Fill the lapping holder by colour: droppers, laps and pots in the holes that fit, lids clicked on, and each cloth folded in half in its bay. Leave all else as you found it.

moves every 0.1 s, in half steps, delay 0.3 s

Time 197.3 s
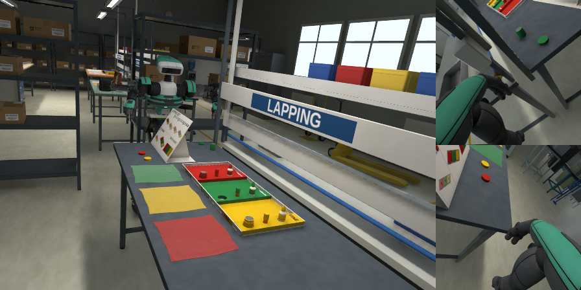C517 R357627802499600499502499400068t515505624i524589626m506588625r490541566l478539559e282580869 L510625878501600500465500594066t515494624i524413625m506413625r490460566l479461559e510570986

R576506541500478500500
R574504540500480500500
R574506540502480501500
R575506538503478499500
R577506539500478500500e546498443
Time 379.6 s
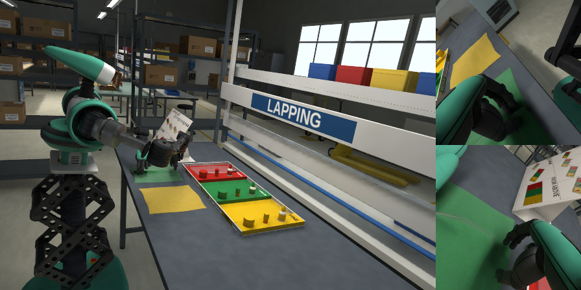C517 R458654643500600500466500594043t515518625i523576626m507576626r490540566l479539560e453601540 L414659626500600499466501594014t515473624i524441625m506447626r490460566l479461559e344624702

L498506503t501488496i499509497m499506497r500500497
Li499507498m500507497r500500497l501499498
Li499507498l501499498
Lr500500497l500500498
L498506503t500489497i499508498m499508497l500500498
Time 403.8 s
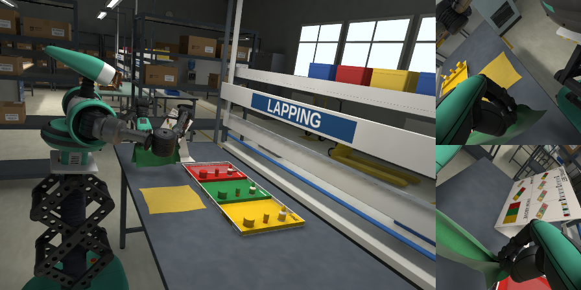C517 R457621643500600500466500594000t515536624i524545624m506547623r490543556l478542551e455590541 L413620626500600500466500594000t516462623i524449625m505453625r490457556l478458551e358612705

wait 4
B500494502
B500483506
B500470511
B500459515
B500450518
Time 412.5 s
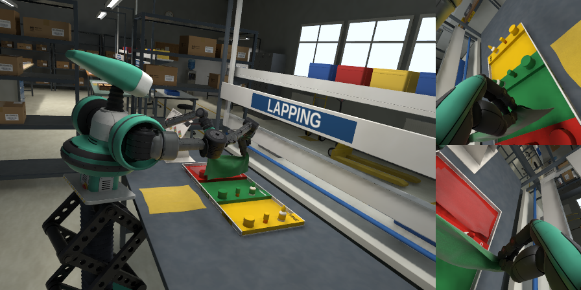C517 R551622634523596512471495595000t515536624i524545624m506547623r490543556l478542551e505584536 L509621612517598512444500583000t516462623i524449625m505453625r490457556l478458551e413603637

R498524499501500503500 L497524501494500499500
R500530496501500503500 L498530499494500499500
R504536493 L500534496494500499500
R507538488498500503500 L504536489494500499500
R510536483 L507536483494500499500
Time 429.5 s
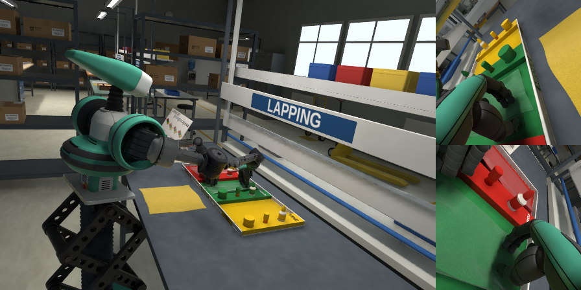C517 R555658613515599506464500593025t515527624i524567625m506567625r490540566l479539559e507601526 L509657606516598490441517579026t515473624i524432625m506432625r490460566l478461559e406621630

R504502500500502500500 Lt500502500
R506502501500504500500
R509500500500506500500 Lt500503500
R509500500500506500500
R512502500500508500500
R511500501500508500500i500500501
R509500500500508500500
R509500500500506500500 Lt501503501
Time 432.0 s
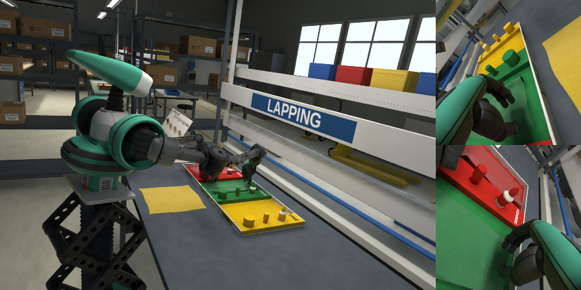C517 R558650613516599504473500596025t515527624i524567625m506567625r490540566l479539559e509598524 L509650605515598491440517579028t515475624i524432625m506432625r490460566l478461559e408619631

R488450498504496500500 L512450470508504502500
R488456498 L513454473508504502500
R489466499503498499500 L510466478506504501500
R494476499 L506478485504502500500
R498488499 L502488492
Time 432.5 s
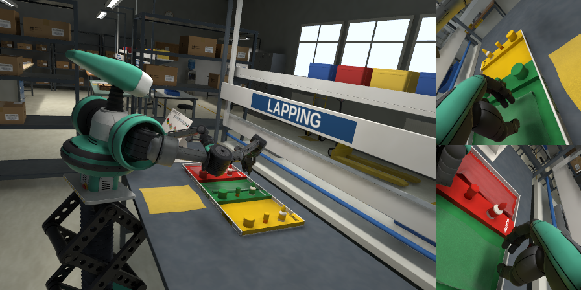C517 R556638613515599507471498596025t515527624i524567625m506567625r490540566l479539559e511595519 L512637598514599497443511582027t515474624i524432625m506432625r490460566l478461559e414613630

R497494501500498500500
hold
hold
R500500500
B498500498
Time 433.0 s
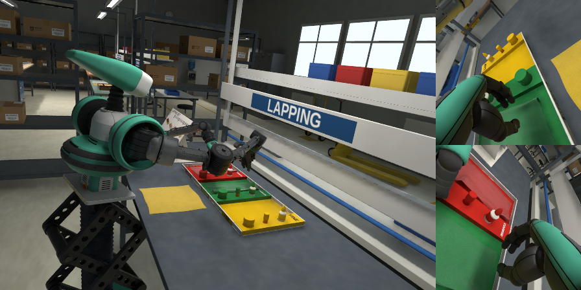C517 R555634613516598508470497595025t515527624i524567625m506567625r490540566l479539559e512594518 L513634596514599499444509582027t515474624i524432625m506432625r490460566l478461559e416611630

B490502486
B477505468
B464508451
B457509442
B457509441
B464508450
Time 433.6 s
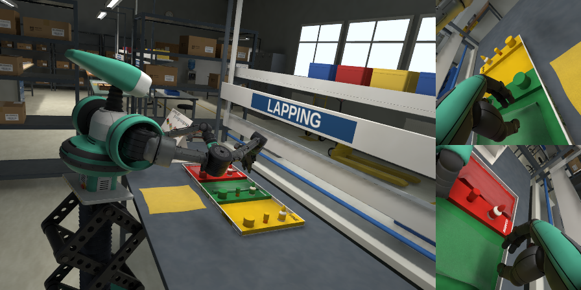C517 R555636602516599507476497597025t515527624i524567625m506567625r490540566l479539559e503594506 L512635588513599497448509585027t515474624i524432625m506432625r490460566l478461559e416611624

B476505467
L507506508499500502500 B490502486
hold
hold
hold
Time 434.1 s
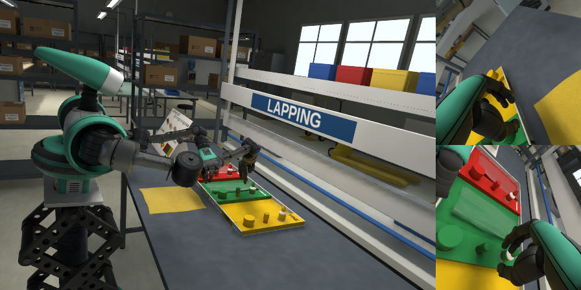C517 R546633566518598505492496600025t515527624i524567625m506567625r490540566l479539559e484594484 L502633559514599496463509593027t515474624i524432625m506432625r490460566l478461559e415611614

hold
hold
hold
hold
hold
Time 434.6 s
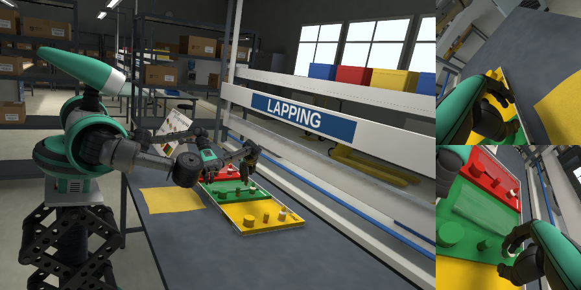C517 R547634567517598505492497600025t515527624i524567625m506567625r490540566l479539559e484594484 L503634560513599496463509593027t515474624i524432625m506432625r490460566l478461559e416611614

hold
R489498503500498500500t500498500i500502500m500502500 L489498499t500501500i500499500m500498500
R478498506499496502500t500493500i500507500m500507500 L479498500t500506500i500494500m500494500
R466500511499494502500 L467500502501500503500
R460500514499490502500 L458502501t500504500i500496500
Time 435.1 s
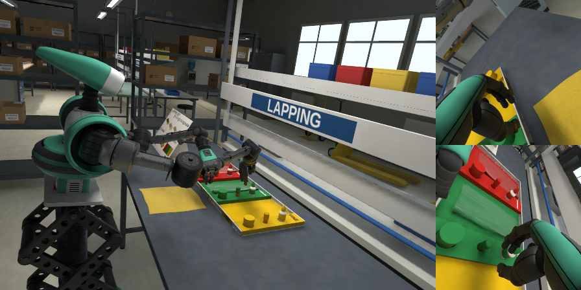C517 R547634567517598505492497600025t515527624i524567625m506567625r490540566l479539559e484594484 L503634560513599496463509593027t515474624i524432625m506432625r490460566l478461559e415611614

R449500517498488503500 L448502503500498504500
R440500516497488505500 L439500502
R435502518497488505500 L435502502501500505500
R436502516497488505500 L436502500
R437502514497488505500 L439504498501500505500
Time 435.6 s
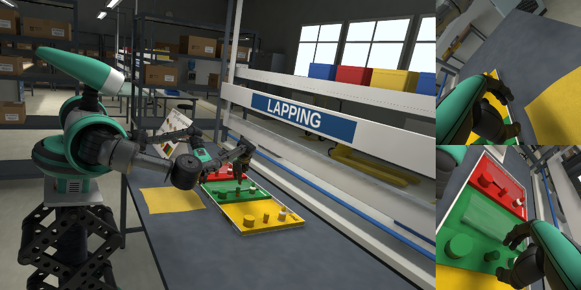C517 R537634570515599505484498599038t515520624i524574625m506574625r490540566l479539559e484596482 L493634560511599496462508592038t515480624i524427625m506427625r490460566l478461559e408615620

R438502511497488505500 L439504498
R441504510497488505500 L440504496501500505500
R442504509497490505500 L440506496501500505500
R443504507497492505500e499502490 L443506495501500505500
R444506505498492503500e500502488 L446506494501500505500
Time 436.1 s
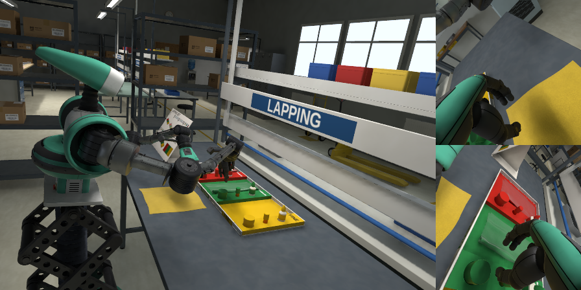C517 R523635574511599503475499597039t515520624i524574625m506574625r490540566l479539559e484598480 L478635560508600497462506592039t515480624i524427625m506427625r490460566l478461559e401618625

R445508503500492504500 L447508493
R446514502499492506500 L447514493500500504500
R448522498499494506500 L448522491500500504500
R448530498497494505500 L449528489501500505500
R449538496497494505500 L449536489
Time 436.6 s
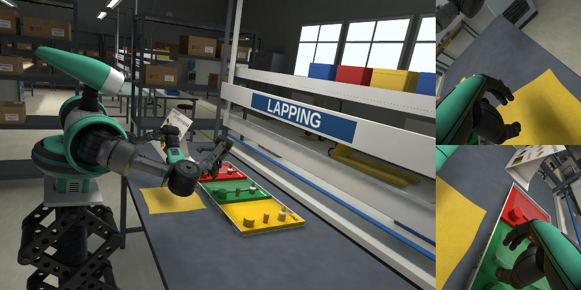C517 R507637576507600502467500594039t515520624i524574625m506574625r490540566l479539559e483601477 L462637559505600498461503592039t515480624i524427625m506427625r490460566l478461559e390621630

R452542496497494505500 L452538491502500504500
R459542495 L458538490
R466536495500498504500 L466532490501500503500
R475528495 L474524492501500503500
R482520495 L482518495
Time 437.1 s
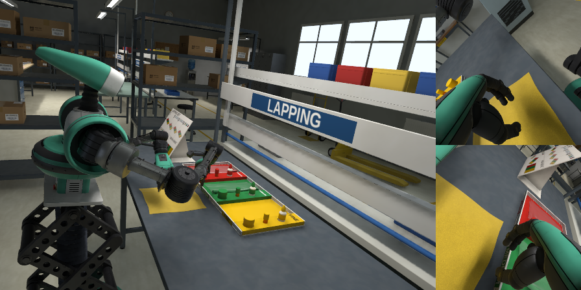C517 R494646575502600500462501593039t515520624i524574625m506574625r490540566l479539559e481606474 L450645557501600500461501592039t515480624i524427625m506427625r490460566l478461559e381624632

R490510497499498502500 L490510497
hold
hold
hold
R500506500 L501506503
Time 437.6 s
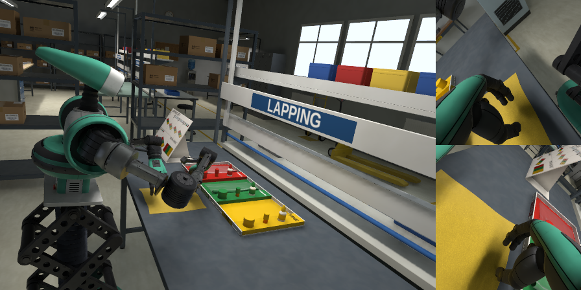C517 R489651574500600500461500592039t515520624i524574625m506574625r490540566l479539559e480608473 L445650555500600500461500592039t515480624i524427625m506427625r490460566l478461559e378625632

R499514497500502500500 L500512504
R499522497 L501522507
R499524497 L500526509
R499526497498500499500e498502499 L499530506
R498526499 L498528503
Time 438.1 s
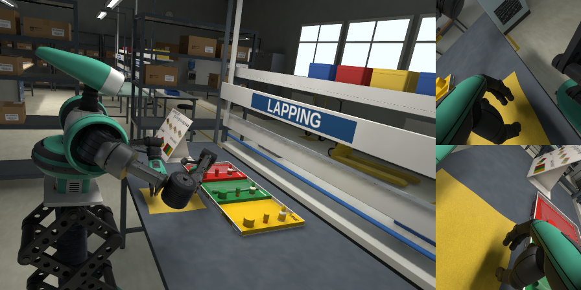C517 R489654574500600500462500592039t515520624i524574625m506574625r490540566l479539559e480609473 L445653556500600500461500592039t515480624i524427625m506427625r490460566l478461559e376625632

R500518500 L500520500
R500514500 L500514500
hold
R500502500
hold
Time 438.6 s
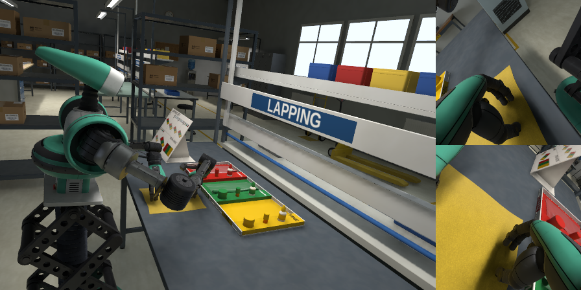C517 R489659573500600499462501592039t515520624i524574625m506574625r490540566l479539559e479610473 L445659557500600500461500592039t515480624i524427625m506427625r490460566l478461559e374626632

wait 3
R500502500 L500502500
L500504500
R500504500 L500504500
R500504500 L500504500
R500506500 L500504500
L500506500
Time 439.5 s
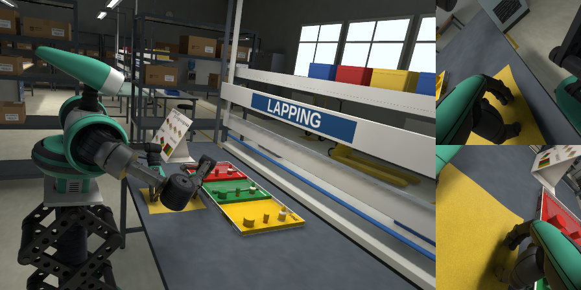C517 R489660573500600499462501592039t515520624i524574625m506574625r490540566l479539559e479610473 L445659557500600500461500592039t515480624i524427625m506427625r490460566l478461559e374627632

hold
L500504500
R501506498
Rt500501500
Rm501501501
R500504500 Lt501500500
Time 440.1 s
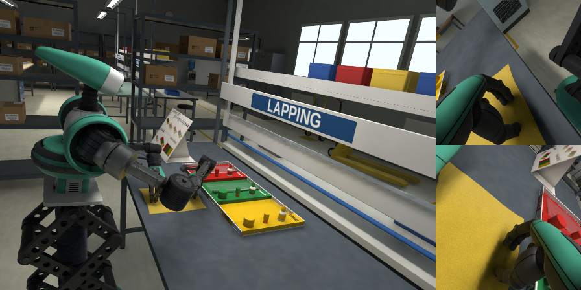C517 R489660573501600499462501592039t515520624i524574625m506573625r490540566l479539559e479610473 L445660557500600500461500592039t515480624i524427625m506427625r490460566l478461559e374627631

hold
Rt499501500
hold
Lt501499500
Li500499500
Rt499506500i500496500m500495500 Lt500494500i500505500m500505500
Rt499510500i500490500 Lt500492500i500507500m500507500
Rt500505500 Lt501493499i500503500m500503499r500500499
Rt500506500i500496501m500495500 Lt501487497i499508498m500505498r500500497l501500497
Rt500500499i500498500m500495500 Lt502483496i499511498m500507498
Rt501504499m500499500 Lt501486496r500500497
Rt501511498i499495499m500496499r500500499l500500499 Li499508499m500505499r500500497l501499498
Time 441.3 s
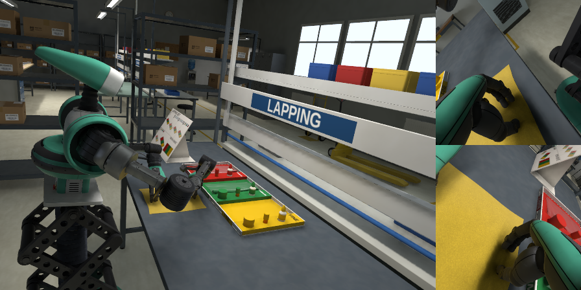C517 R489660573501600499462501592027t515524625i524565625m507568625r490540566l479539559e479610473 L445660556500600500461500592027t515472623i524429625m506432624r490460565l478461559e374627631

R500500500t502518496i499493498m499494498r500500497l501500497 L500500500500500500500t498510504i500497501m500499502r500500503l500500503
Rt502518495i499492498m499493497 Lt499508503i500499500m500498501r500499503l500500503
Rt501512496i499493498m500494498r500500497 Lt500499500i500503499m500502500r500499500l500500501
Rt500506498m500496499r500500497l501501497 Lt501487496i500507499m500507498r500500497l500500497
Ri500497500 L500500500r500500497l501500497
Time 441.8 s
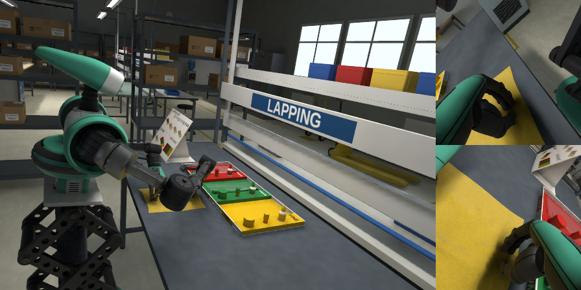C517 R489661574500600499462501592005t516540621i523558624m506561623r490540563l479539557e479610473 L445660557500600500461501592014t515466623i523436625m506438624r490460565l479461558e373627631

Rt500499501i500499500r500500497 Lt499510503i501498502m500496502r500500502l500500502
Rt499496502i500500501m500501501r500501497l500500498 Li501494502r500500502
Rt499495503i500501501m500502502l500500498 Li501493502r500500502
Rt499495502l500501499 Li501493501r500500502l500500501
Rt499489503i501508501m500505502r500499504l500499504 Li501494501
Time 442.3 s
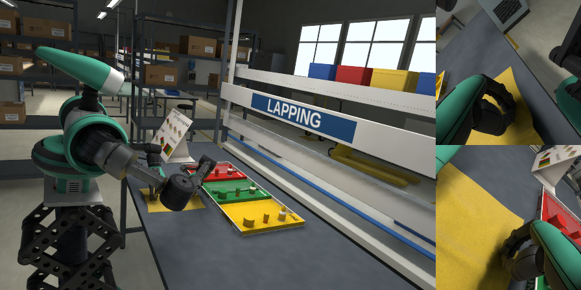C517 R489660574500600499462501592000t516543621i523555624m506557623r490540559l479540554e479610473 L445660557500600500461500592011t515465623i523440625m506439625r490460564l479461558e373627631

Rl500499504 Lt500503501
Li500496501
Rm500502500r500500502l500500502
R500498500t500496500i500503500m501504500r500500502 L500500500t500506500i500493501m500496500
R500492500t500489500i500508500m501511500r500500502l500500502 L500494500t500513500i500486500m500490500
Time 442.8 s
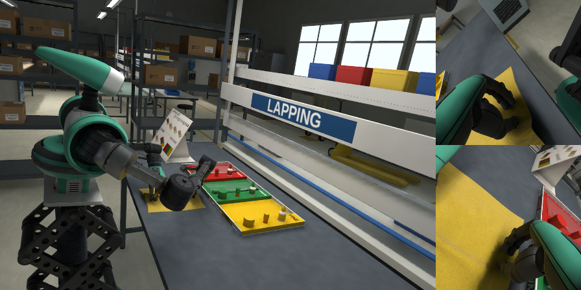C517 R489660573500600499462501592016t515531624i524563625m506562625r490540562l478539556e479610473 L445660557500600500461500592019t515470624i524436625m506437625r490460566l478461559e373627631

R500488500t500487499i500510500m500511500r500500502 L499490502t500514499i500485500
R501488498t500492500m500507500l501500502 L497488505t500508500i500492500
R499492497r500501502 L496492507t500501500i500502500
R498494499 L496494507t500497500i500505500
R500496500t500501500 L496498507
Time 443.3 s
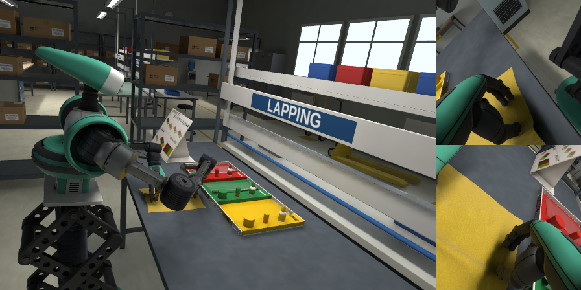C517 R489659573500600499462501592038t515520624i524572625m506574625r490540565l478539559e479610473 L445658557500600500461501592044t515483624i524421626m506427625r490460566l478461559e373626632

L497498505
R500500500 L498500503
R498502499 L500502500
R498506499 L500506500
R500510500 L498510499
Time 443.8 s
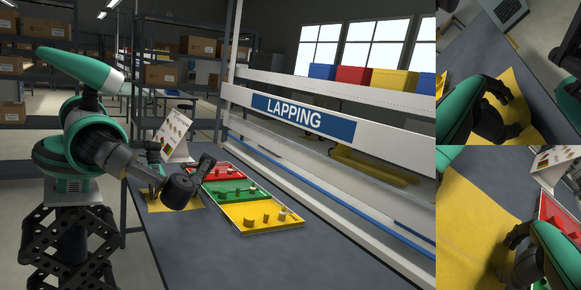C517 R489658573500600499462501592039t515520624i524573625m507574625r490541566l479539560e479610473 L444657559500600500461500592039t515480624i524426626m506427625r490460566l478461559e372625633

R500510500 L500510500
L500506500
hold
hold
hold
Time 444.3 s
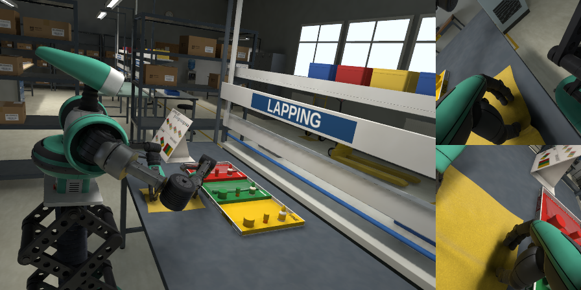C517 R489660573500600499462501592039t515520624i524574625m507574625r490541566l479539560e479610473 L444659559500600500461500592039t515480624i524426626m506427625r490460566l478461559e372626633

R500502500 L500500500
R500504500 L500504500
R500506500 L500506500
R500506500 L500506500
R500508500 L500508500
hold
Rt501501500 L499506502
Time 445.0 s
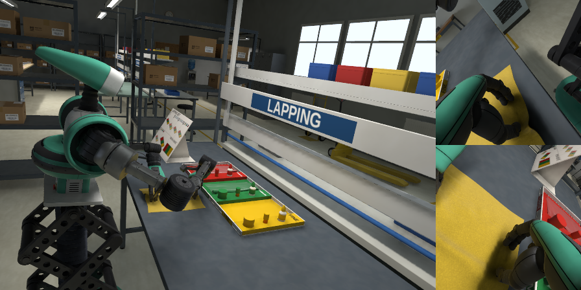C517 R489660573500600499462501592039t515520624i524573625m507574625r490541566l479539560e479611473 L444660559501600499461501592039t515480624i524426626m506427625r490460566l478461559e372626632

Ri500500501
hold
Rm499500501
R501508498500500500500i500501500
Lt501499501
Ri500502500m500501501
hold
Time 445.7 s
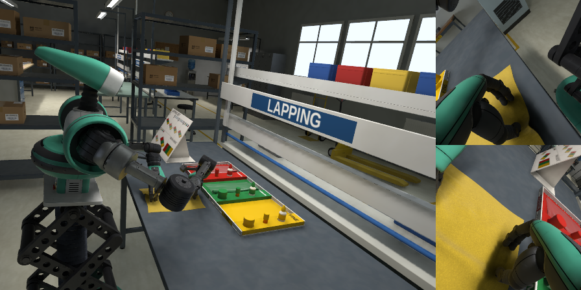C517 R489660573500600500462500592038t515520624i524572626m506573625r490541566l479539560e479611473 L444660559501600499461501592039t515480624i524426625m506427625r490460566l478461559e371626633

L500506500
Rt502510500i498493500m498492500 Lt501500500
Li500501499
Ri498493500m498492500
Ri499495500m499494500
hold
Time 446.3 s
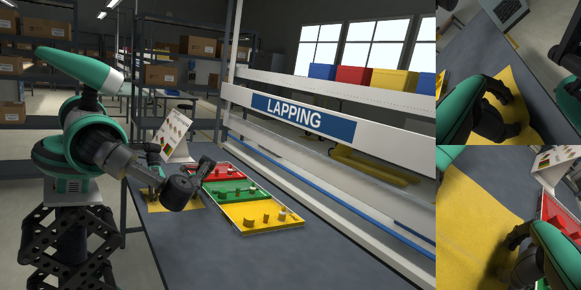C517 R489660573501600500461500592032t515522625i522569626m505569626r490541566l479539560e479611472 L444660559501600500461500592038t515480625i524426625m506427625r490460566l478461559e372626632

Lt501500499
Li500499500
hold
Lt502500500i500499501m500499500
Li500498501
Lt501496500i500500501m500501500r500500499
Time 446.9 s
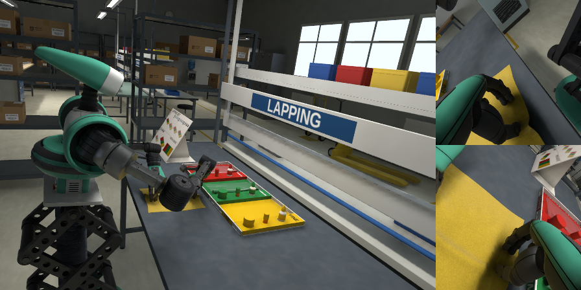C517 R489660573501600500461500592025t516525625i521565626m504565626r490541566l479539560e479611473 L444660559501600500461500592038t515480624i524427625m506427625r490460566l478461559e372626632

Lt501492499i500502500m500504499r500500497l500500498
Lt500491499l501500497
Lt500495500m500503500r500500497
Lt500500501r500500497l501499498
Ll500500498
Lr500499498l500499498
Rt501514500i500494500m500492500 Lt500502500i500502500r500499500l499500500
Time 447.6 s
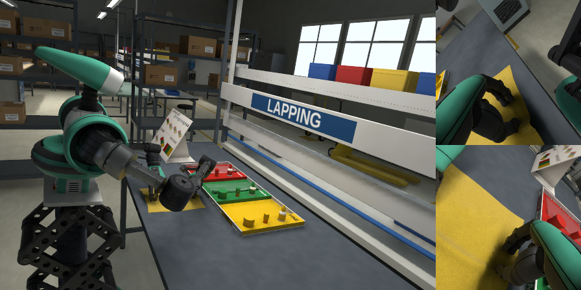C517 R489660573501600500461500592025t516525625i521565626m504565626r490541566l479539560e479611473 L444660558501600499461501592029t515473623i523428625m506430624r490460563l479461557e372626632

Lr500499501l500500501
Ri500494500m500492499 Lt500503500r500500502l500501502
Rt501512498i500495500m500496499 Lr500500502l501501502
Lr500500502
Ll500500501
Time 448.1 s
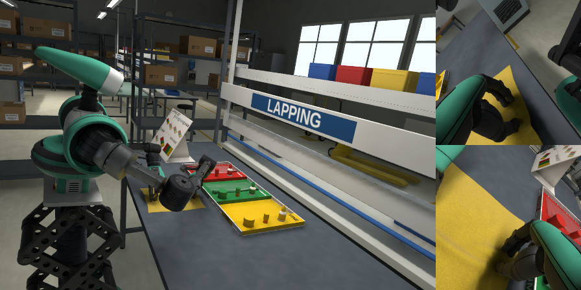C517 R490660573501600500462501592016t516528627i521560626m504559626r490541566l479539560e479611472 L444660558501600499461501592029t515473624i523429625m506431625r490459561l478460556e372626632

Ri500499499 Ll500500501
Lr499500501
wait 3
R497508505 Ll500500501
R497506505
R497504505
R496504502
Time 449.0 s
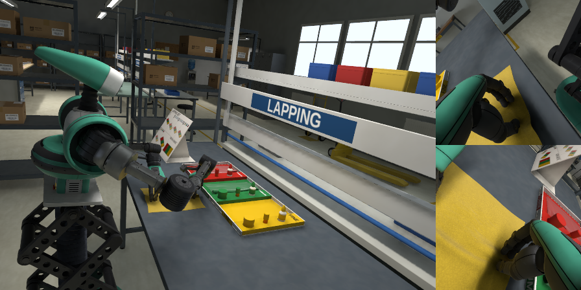C517 R490660573501600499462501592011t517530627i521556625m504556625r490541566l479539560e479610473 L444660558501600499461501592030t515475624i523429625m506431625r490459564l478461558e372626632

Li500501500
hold
hold
hold
hold
Lt501493501i498506501m498507501
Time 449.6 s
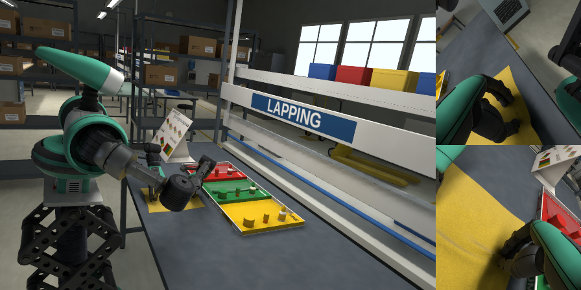C517 R489660573501600499462501592005t517536625i521556625m504556625r490541566l479539560e479611472 L444660558501600499461501592030t515475624i524429625m506431625r490459565l478461559e372626632

Lt500489501
Lt501488501m498507501
Lt501490500i499506500m499507500
Li499506500m500507499
Li499507500
Li499508500
Li499509499m500501500
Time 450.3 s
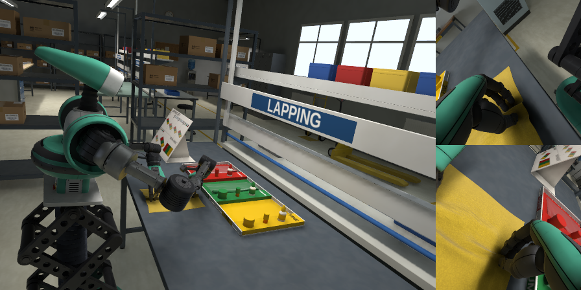C517 R489660573501600500462501592004t516537625i521556625m504556625r490541566l479539560e479611472 L444659558501600499461501592013t516463625i522431627m504440626r490459565l478461559e372626632

Li499511498
Li499512497
hold
hold
hold
hold
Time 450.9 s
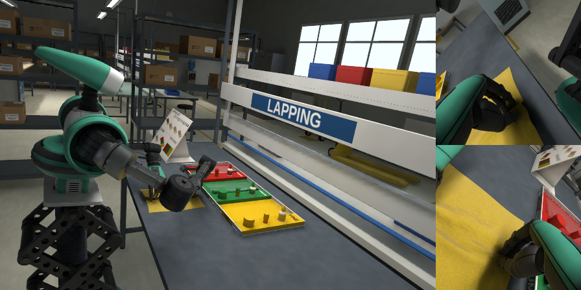C517 R489660573501600500462501592004t516537625i521556625m504556625r490541566l479539560e479611472 L444659558501600498461502592006t517461625i522435627m504444625r490459565l478461559e372626632

hold
hold
hold
L499506506
hold
L499504506
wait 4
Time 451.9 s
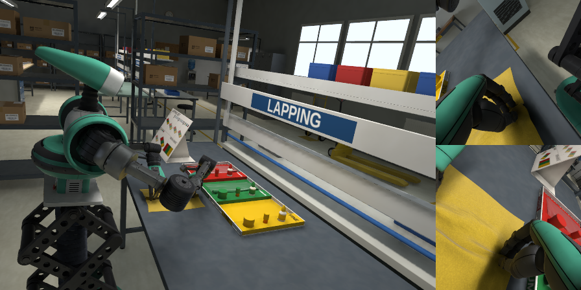C517 R489660573501600499462501592004t517537625i521556625m504556625r490541566l479539560e479611472 L444660558501600499461501592003t517461625i521441626m504444625r490459565l478461559e372626632

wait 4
Rt498506499i503497500m503497500 Lt498496500i502505499m502503500r500501502
R499504502t498507499m503496500 L501504503t498494500i502506499m502504500
Rt498503499i502496500m502495500 Li502506500m502504500
Rt499501499i500495500m500495500 Lt499494499i501506500m501505500
Ri500495500m500494500 Lt499499499i500507499m500506499
Ri499494498m500494499 L499504502i499504499m500505499
Rt500510498i499497499m499497498r500500499 Lt499488497i498506498m499505498r500499499
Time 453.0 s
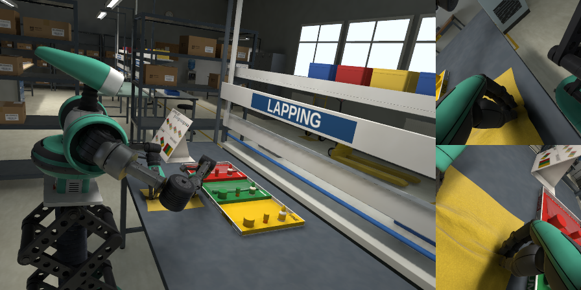C517 R489660573501600499462501592000t516538625i524554625m507553626r490541566l479539560e479611472 L444659558501600500461501592000t516458626i524444626m506446626r490460566l478461559e372626632

Rt501518495i498495498m499494496r500500497l500500498 Lt500480494i497508497m499507496r500500497l501500498
R501504498t502524492i498493497m499491494l500500497 Lt501475491i497511495m499509494
Rm499491495r500500497 Lr500500497l501499497
Rt502523492r500500497l501500497 Lr500500497
Rm498490495r500500497 Lm498510495r500500497l501499498
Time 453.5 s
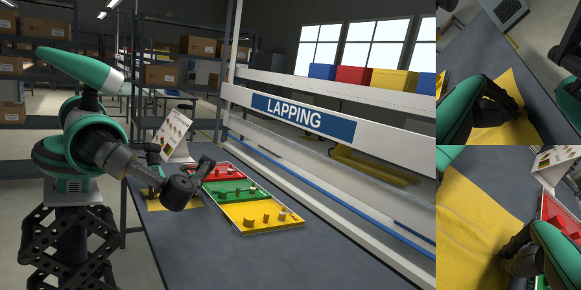C517 R489660573501600500462501592000t515537625i524549625m506550626r490540565l479539559e479611472 L444659559501600500461501592000t516458626i524447627m507448626r490460565l479461558e372626633

Ri497493497r500500497l501501498 Lr500500497l500500498
Rr500500497l500500498 Lr500500497l500500498
Rt502524492i497492497l500500498 Li496512496l500500498
Rr500501497l500500498 Lr500499497l500499498
Rl500501498 Ll500499498
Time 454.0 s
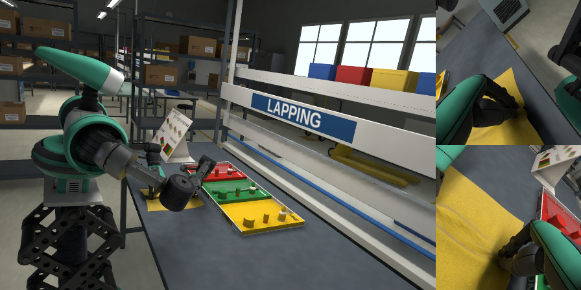C517 R489660573501600500462501592000t515537626i524548625m508550626r490540560l479540555e479611473 L444660559501600500461501592000t516457626i525447626m507447626r490460561l479460555e372626633

R500504500 Ll500499498
Rm497489494r499501499l500501499 Lr500499499
Rr499501499l500501499
R500500500 L500500500r500499499
R500496500501500503500t501523491m501492496r500501499l500501499 L502496501501500503500r500499499
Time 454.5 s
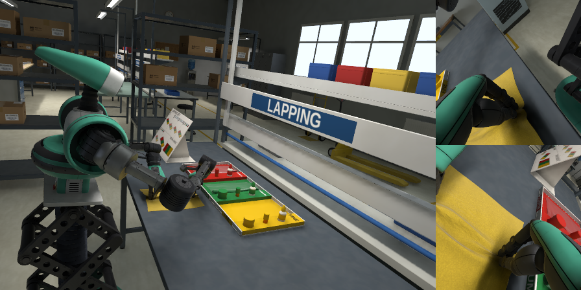C517 R489660573501600500462501592000t516538626i524549625m508550626r491541557l479540552e479611472 L444660559501600500461501592000t516457626i525447626m507448626r490459557l478459552e372626633

R500490500 L502490501
R500484500 L500484500r500499499
R498476499r500501500 L498476499
R498468499 L498470499
R500462500 L500462500
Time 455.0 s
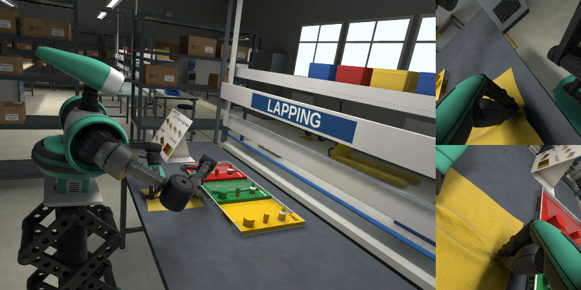C517 R489660573500600500462500592000t516539626i525550626m504547625r490542556l478542551e479611472 L444659559499600500461500592000t516457626i525447626m507448626r490458556l478459551e373626633

R502458501 L500458500
R500454500 L500454500
R498450499 L501452498
R498448499 L501446498
R501446498500498500500 L500446500
